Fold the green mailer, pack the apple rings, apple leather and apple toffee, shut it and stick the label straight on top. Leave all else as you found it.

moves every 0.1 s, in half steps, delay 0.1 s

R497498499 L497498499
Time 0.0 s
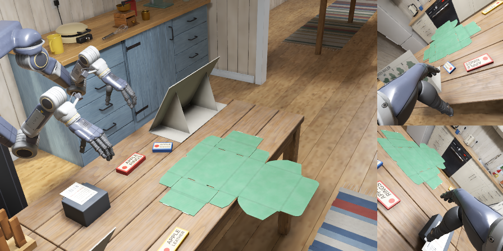C530 R409691541500600500595500470096t515488623i521606624m504606625r487607622l472604602e335695568 L417689630500600500405500530096t515512623i521394624m504394625r487393622l472396602e356688685

R497496499 L497494499
R497486499e500486500 L497484499e500486500
R498472496e499472498 L499472498e499472498
R496460497e500460500 L497460499e500460500
R496450497e505456502 L496450497e508454502
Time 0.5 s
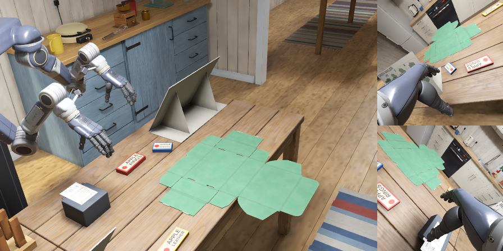C530 R409685541500600500595500470096t515488623i521606624m504606625r487607622l472604602e335689568 L417683630500600500405500530096t515512623i521394624m504394625r487393622l472396602e356683685

R497446499e508452502 L496446497e510452501
R499450498e505454502 L497450499e507454501
R497456499e503458501 L497456499e503458501
R497462499e497462499 L497462499e499462498
R497462499e497462499 L497462499e497462499
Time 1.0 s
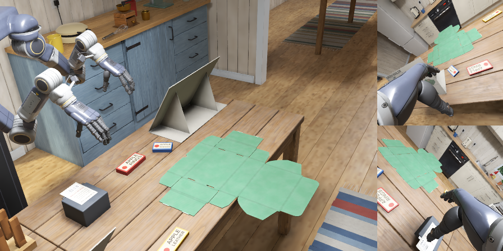C530 R409672541500600500595500470096t515488623i521606624m504606625r487607622l472604602e336677568 L417671630500600500405500530096t515512623i521394624m504394625r487393622l472396602e357670685

R497460499e500460500 L499460498e500460500
R497460499e500460500 L499460498e500460500
R497460499e500460500 L496458497e500460500
R497460499e500460500 L496458497e499460498
R497458499e500458500 L497458499e500460500
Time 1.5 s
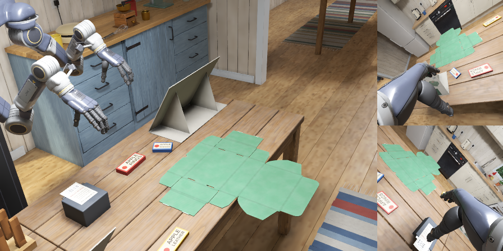C530 R409661541500600500595500470096t515488623i521606624m504606625r487607622l472604602e336666568 L417660630500600500405500530096t515512623i521394624m504394625r487393622l472396602e357659685

R496460497e500460500 L497460499e497460499
R496468497e494464497 L497468499e492466498
R499480498e494476497 L497480499e491478496
Le495492498
R497500499
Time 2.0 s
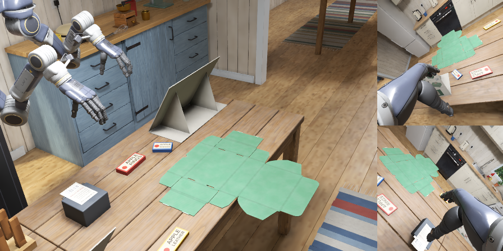C530 R409655541500600500595500470096t515488623i521606624m504606625r487607622l472604602e335658567 L417653630500600500405500530096t515512623i521394624m504394625r487393622l472396602e356652685

hold
hold
hold
B502501500
R496498497 B509507500
B519517500
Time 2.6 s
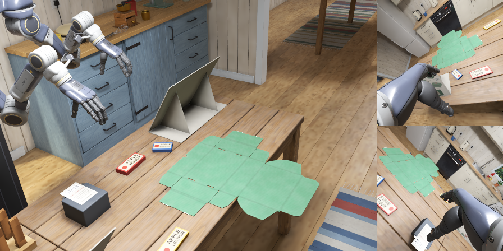C530 R409655541500600500595500470096t515488623i521606624m504606625r487607622l472604602e336659568 L417653630500600500405500530096t515512623i521394624m504394625r487393622l472396602e357652685

B530527499
B538533499
B543537499
B545538499
B543537499
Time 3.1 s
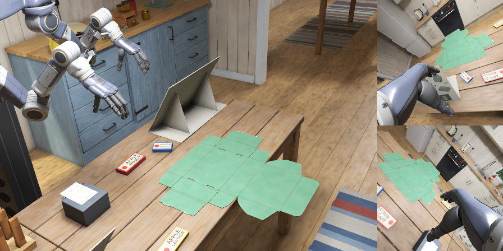C530 R433655551500600500595500470096t515488623i521606624m504606625r487607622l472604602e361658579 L441653640500600500405500530096t515512623i521394624m504394625r487393622l472396602e383652696

B537532499
B528524499
B518515500
B507506500
hold
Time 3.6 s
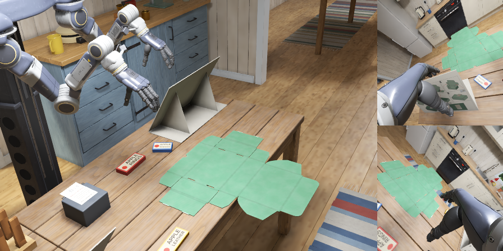C530 R452655559499600500595500470096t515488623i521606624m504606625r487607622l472604602e377659585 L461653648499600500405500530096t515512623i521394624m504394625r487393622l472396602e399652703

hold
L496498497
hold
hold
hold
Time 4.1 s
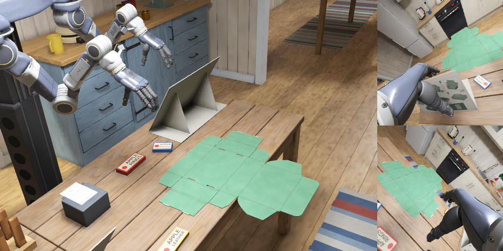C530 R451655558500600500595500469096t515488623i521606624m504606625r487607622l472604602e377659585 L459653647500600500405500531096t515512623i521394624m504394625r487393622l472396602e399652703

hold
hold
hold
L544504517504512511500t500496501i500504501m500504500r500504500l500503502
L594512537509526520500t500489501i500512501m500512500r500512500l500509505
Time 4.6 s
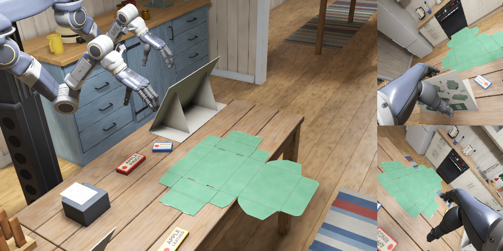C530 R451655559500600500595500469096t515488623i521606624m504606625r487607622l472604602e377659585 L460653647499600500405499532096t515512623i521395624m504394625r487393622l472396602e402650704

L614514544509530525500t500489501i500514501m500512500r500512500
L611512544509530525500t500487500i500511500m500512500r500512500l501509504
L606510542510530522500t500488500i500511500m500512500r500512500l501510503
L600508541509528520500t500495500i500502500m500502500r500507500l500506502
L588508536508526518500t500498500i500501500m500502500r500501500l500504501e576428472
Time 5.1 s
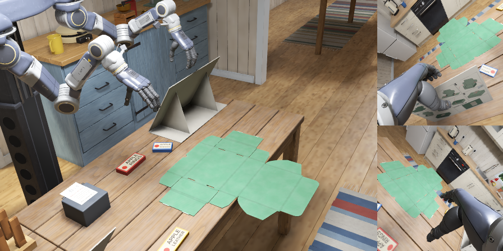C530 R452655559500600500595500469096t515488623i521606624m504606625r487607622l472604602e377659585 L490657660477597513421474555065t515493624i521414626m504413625r488413622l473411609e424632703

L579508532507522517500t500494500i500502500m500502500r500503500l500503500
L570508528508520514500t501478498i500512499m500508499r500503500
L541504516t500499500i500500499m500501500
L511498503503504501500t500504500i500499500m500502500
hold
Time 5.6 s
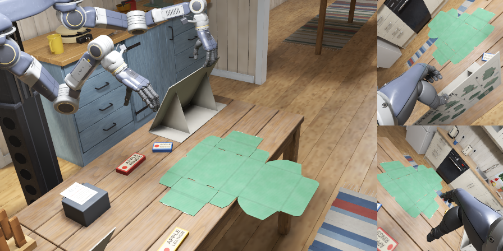C530 R452655559500600500595500469096t515488623i521606624m504606625r487607622l472604602e377659585 L507659667468592522434461565051t515483624i521418625m504416625r488416622l473415609e436619694

Lm500501500
hold
Lt500501500
hold
L496498497
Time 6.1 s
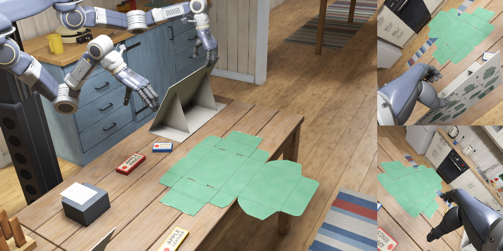C530 R451655559500600500595500470096t515488623i521606624m504606625r487607622l472604602e377658585 L507659667468592523435461565057t515489624i521417625m504417625r488416622l473415609e436619695

hold
L495498498
hold
hold
L487518505
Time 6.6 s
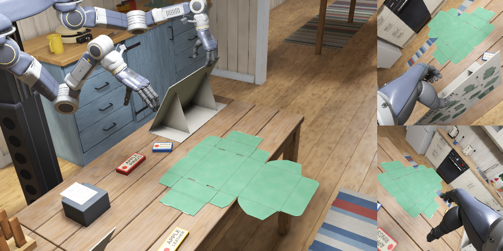C530 R451655559500600500595500469096t515488623i521606624m504606625r487607622l472604602e377658585 L507659667468592523435461565057t515489624i521417625m504417625r488416622l473415609e436620695

L477540513
L472546515
L474544515
L475540514
L479536512
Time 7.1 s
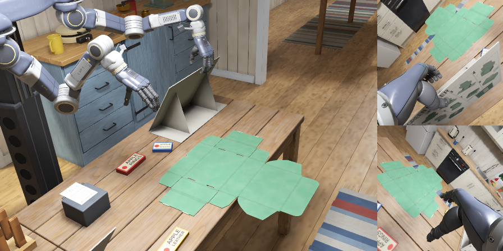C530 R451655559500600500595500469096t515488623i521606624m504606625r487607622l472604602e377658585 L501670670468592523435461565057t515489624i521417625m504417625r488416622l473415609e429628698

L481534511e482516510
L482530508
L487516505
hold
hold
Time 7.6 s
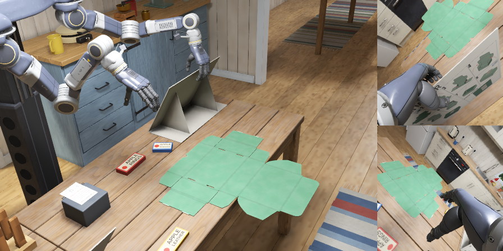C530 R451655559500600500595500469096t515488623i521606624m504606625r487607622l472604602e377658585 L498677673468592523435461565057t515489624i521417625m504417625r488416622l473415609e426632700

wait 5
Lt500495500i500505500m500505500r500505500l500505500
hold
Lt500495500i500505500m500505500r500505500l500505500
Lt500496500i500505500m500505500r500505500l500505500
Lt500496500i500505500m500505500r500505500l500505500
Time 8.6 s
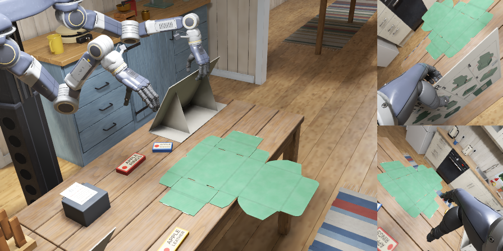C530 R451655559500600500595500469096t515488623i521606624m504606625r487607622l472604602e377658585 L498677673468592523435461565047t515484624i521422626m504422625r488422622l473421609e426632700

Lt500496500i500505500m500505500r500505500l500505500
Lt500496500i500505500m500505500r500505500l500505500
Lt500496500i500505500m500505500r500505500l500505500
Lt500496500i500506500m500505500r500505500l500505500
Lt500496500i500506500m500505500r500505500l500505500
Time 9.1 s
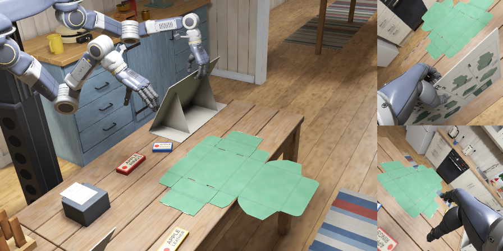C530 R451655559500600500595500469096t515488623i521606624m504606625r487607622l472604602e377658585 L498677673468592523435461565033t515478624i521431626m504431625r488430622l472429609e426632700

Lt499496500i500506500m500505500r500505500l500505500
Lt499495500i500506500m500505500r500505500l500505500
Lt500495500i500506500m500505500r500505500l500505500
Lt500495500i500506500m500505500r500505500l500505500
Lt500495500i500506500m500505500r500505500l500505500
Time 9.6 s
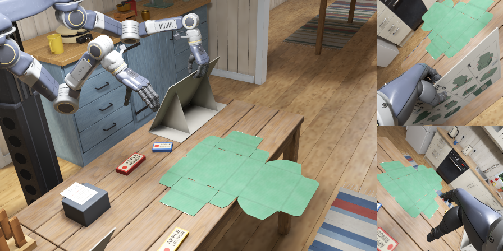C530 R451655559500600500595500469096t515488623i521606624m504606625r487607622l472604602e377658585 L498677673468592523435461565017t515471624i521440626m504439625r488438622l472437609e426632700

Lt500495500i500501499m500505500r500505500l500505500
L496496500t500495500m500505500r500505500l500505500
Lt500495500m500505500r500505500l500506500
Lt500495500m500501500r500506500
L497498499t500495500i500499501r500504500
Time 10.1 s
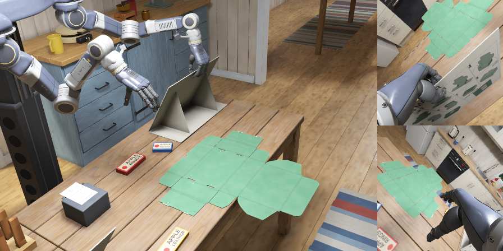C530 R451655559500600500595500469096t515488623i521606624m504606625r487607622l472604602e377658585 L498677673468592523435461565006t515464625i521441625m504445626r488446622l472446609e426632700

Lt500495500
Lt500499500i500501500m500502500
Lt501488495i500508497m500506498r500503499l501501500
Lt503474488i499515494m500509496r501505498
Lt505464479i499519491m501512494r501507497
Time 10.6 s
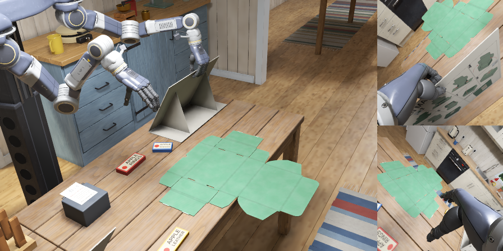C530 R451655559500600500595500469096t515488623i521606624m504606625r487607622l472604602e377658585 L498677673468592523435461565000t515458624i521443625m504446626r487449622l472448609e426632700

Li499518492m501512494
Lt504466481
hold
Lr501505497
hold
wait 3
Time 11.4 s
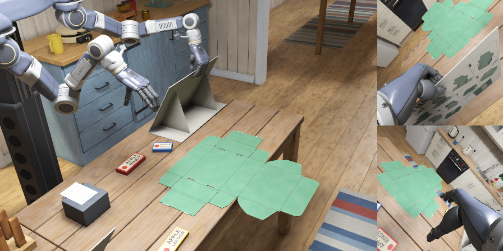C530 R451655559500600500595500469096t515488623i521606624m504606625r487607622l472604602e377658585 L498677673468592523435461565000t517457624i524444625m504447626r487449622l473448609e426632700

hold
hold
Lt502467481i495519491r501506497
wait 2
Lt498466480i490519490
hold
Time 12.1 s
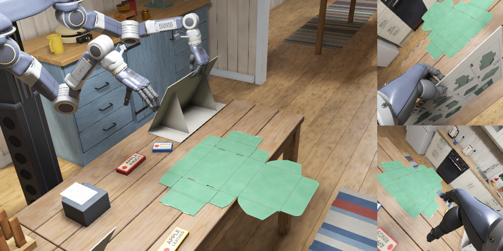C530 R451655559500600500595500469096t515488623i521606624m504606625r487607622l472604602e377658585 L498677673468592523434461565000t520458624i529445625m504448625r487450621l473448609e426632700

L490494503
L479486512
L468480517t500468482i498520491m501512493
L465476519
L463476520
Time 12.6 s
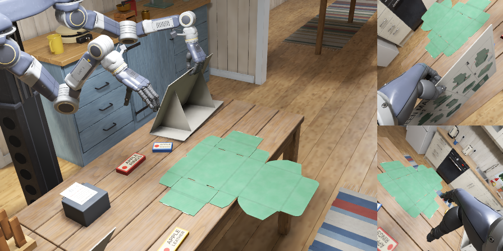C530 R451655559500600500595500469096t515488623i521606624m504606625r487607622l472604602e377658585 L493674676468592523435461565000t517456623i518444625m503448625r487451621l473448609e423633703

L461474524i502518492m503512493
L464464522
L474452515t499469482i504519491r501500500
L483440507t497469482i503518492m499510495r500500501e504472516
L492430502e514462513
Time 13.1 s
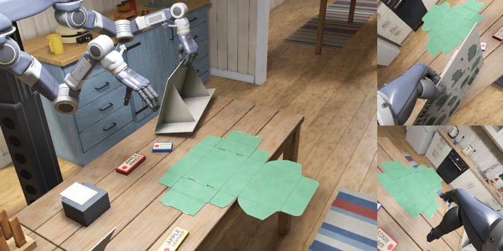C530 R451655559500600500595500469096t515488623i521606624m504606625r487607622l472604602e377659585 L485663682469592522434462565000t520456623i520444625m507447625r488454620l473448609e416631709

L497442499
L498470496t497469482m500512493r500501499
Li504520491r500497501
hold
Lt496470483r500499500
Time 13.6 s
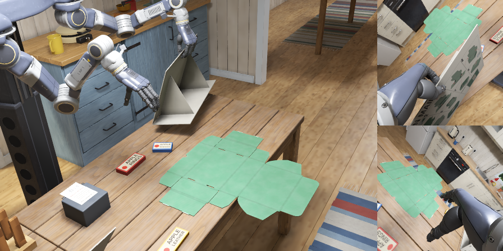C530 R451655559500600500595500469096t515488623i521606624m504606625r487607622l472604602e377659585 L485656682468592523434462565000t518456623i516444625m505448625r488452621l473448609e418628710

Lm499511494r500502499
hold
Lt495470482i504521490 B505504501
B514512502
B524521502
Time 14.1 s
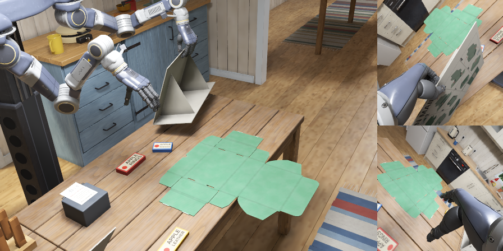C530 R453654560500600500595500470096t515488623i521606624m504606625r487607622l472604602e380658587 L486655683469592523434462565000t517455623i516443625m502449624r488454620l473448609e421628712

Lt494470483 B532528503
B539534504
B544539505
B546541505
B547541506
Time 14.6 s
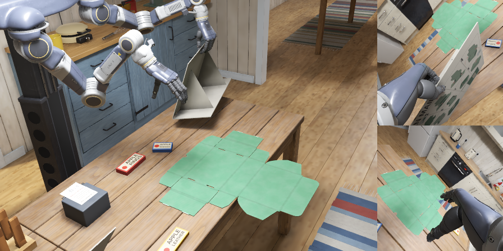C530 R482655574499600500596500471096t515488623i521606624m504606625r487607622l472604602e407658599 L514657698468592522433461564000t516456623i516443625m502449624r488454620l473448609e446628724

Lt493470482i503522489m503511494 B546540505
B543538505
B537534504
Li498519491 B531527504
Li497515493r501504498 B523520503
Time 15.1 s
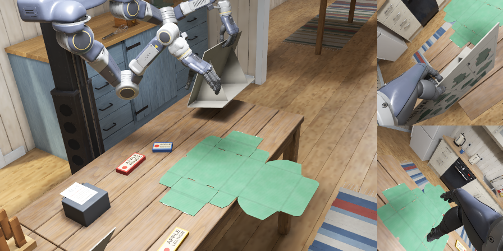C530 R508655587499600500596501473096t515488623i521606624m504606625r487607622l472604602e430659610 L537657712467592521432461563000t516458624i523445624m501449625r487451621l473448609e467628736

B514512502
hold
Li498517492r501504498
hold
hold
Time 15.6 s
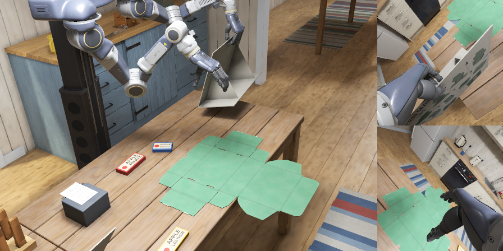C530 R513654590500600500596500473096t515488623i521606624m504606625r487607622l472604602e438659614 L541656714468592522432462562000t515458624i523444624m501449624r488452620l473448609e474628740

hold
hold
hold
hold
Lr501505497
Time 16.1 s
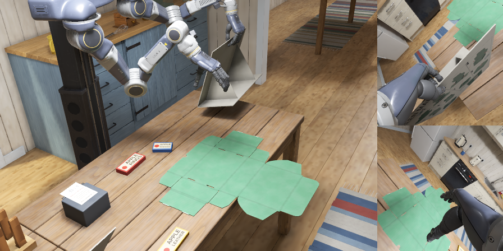C530 R514655591500600500596500473096t515488623i521606624m504606625r487607622l472604602e438658614 L543656715467592521432461562000t515458624i523444624m501449625r488452621l473448609e475628740

hold
L501496493500494500500
L515498478499476498500
L524498461497460499500
L527496453497452499500
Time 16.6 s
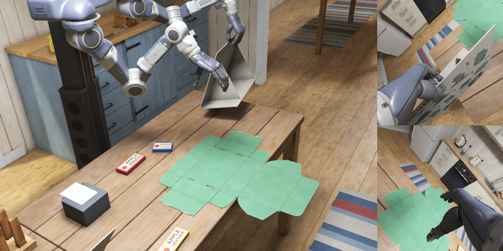C530 R514655591500600500596500473096t515488623i521606624m504606625r487607622l472604602e438659614 L545656710465592515423462551000t515458624i523444624m501449624r488452620l473448609e476628738

L527496453496452497500
L525496454496452497500
L524496457497452499500e520500482
L524496457499452498500m504512493e522498481
L524496457498452496500e522500478
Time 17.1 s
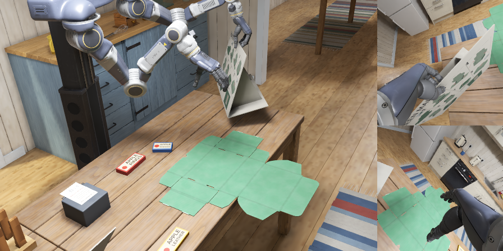C530 R513655590500600500596500473096t515488623i521606624m504606625r487607622l472604602e438659614 L553656698463593495407464512000t515458624i523444624m501449624r488452620l473448609e482630733

L525496454496452497500e522502474
L525496454496452497500e526500472
L523498455497452499500e526498469
L521498456497452499500e526496469
L521502459496456497500
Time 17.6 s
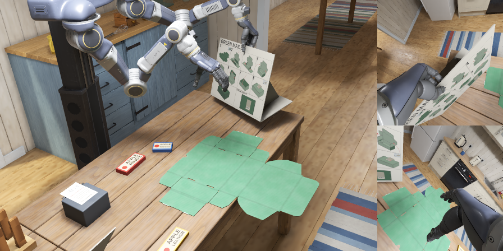C530 R514655590500600500596500473096t515488623i521606624m504606625r487607622l472604602e438658614 L560656685471593477411465471000t515458624i523444624m501449624r488452620l473448609e488630725

L516510466496464497500i497518491r501505497
L509524479497478499500
L501532490500490500500
L498520496
hold
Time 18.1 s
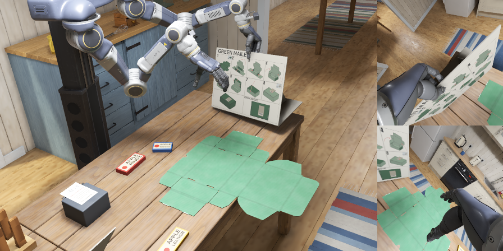C530 R514655590500600500596500473096t515488623i521606624m504606625r487607622l472604602e438659614 L563663680476593471418465455000t515459624i525445624m501449624r488452620l473448609e490632721

hold
L494504501499488507500
L490512503500476516500
L495516507500478516500
L500518512498486513500
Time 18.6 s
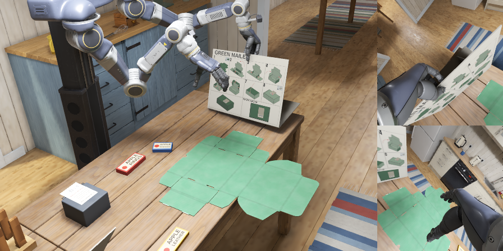C530 R513655590500600500596500473096t515488623i521606624m504606625r487607622l472604602e438659614 L563665680473591468426459447000t515459624i525445624m501449624r488452620l473448609e491633720

L506522515494492510500t495466481i495518491r502506496
L510522518493498508500
L511520517492500507500
L511518517491500505500i502516494r500503498
L511518517491500505500
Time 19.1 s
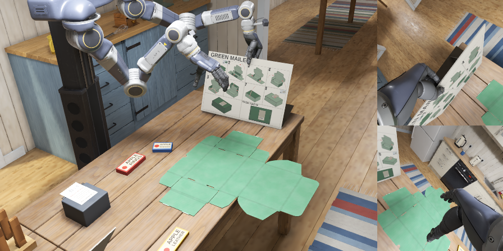C530 R514655591500600500596500473096t515488623i521606624m504606625r487607622l472604602e438659614 L566672685467586461432449446000t512459624i516444624m502449624r489454618l473448609e492632717

L511516517494500506500
L511516517494500506500
L510516515492500507500t499466481i503516493m504511494r500501499
L510516515492500507500
L509516513494500506500i502517492m501509496
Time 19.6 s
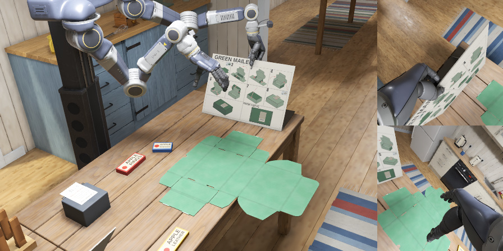C530 R514655590500600500596500473096t515488623i521606624m504606625r487607622l472604602e438659614 L570677690462581455436442450000t514459624i521445624m509447625r488453618l473448609e495629715

L504506507496500505500t498466481i499517492m496504499
L499500503
Lt499466481m499507496
Li500516492m500509495r501502499
L496502502t500474488i501512495m500507497
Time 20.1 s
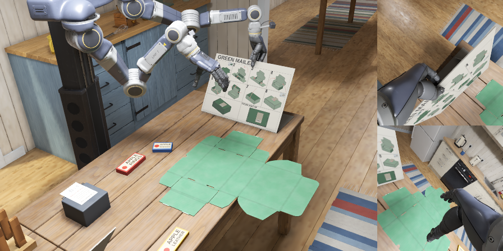C530 R513655590500600500596500473096t515488623i521606624m504606625r487607622l472604602e438659614 L571677691460579453437439452000t512459624i518445624m505447625r488452618l473448609e496628714

Lt500491497i501504499m500502500r500501500
Lt500501500i501499500m500499500r499499500l500499500
L496500500502500499500t500501500i500498500m500497500r499498500l500497500
Lt500502499i500496500m500496500r500496500l500496500
L496498500t499502499i500495500m501495500r500495500l500495500
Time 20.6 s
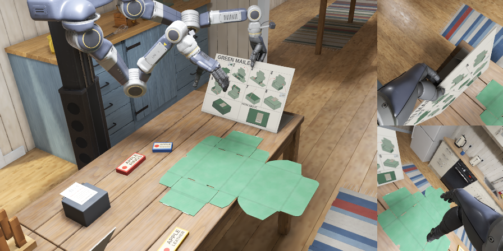C530 R514655590500600500596500473096t515488623i521606624m504606625r487607622l472604602e438659614 L571677691460579454437440451004t513463624i519443624m504445625r487449618l473445609e496628714

Lt501512499i500487501m500487500r500490501l499488500
L495496498t502523499i501480501m500484499r500479503l499479500
L497492499t502520500i501483501m499488500l500483501
L505472509t501511500i502492500m499489500r500487502l500488500
L512450518t501502501r500492500l501494499
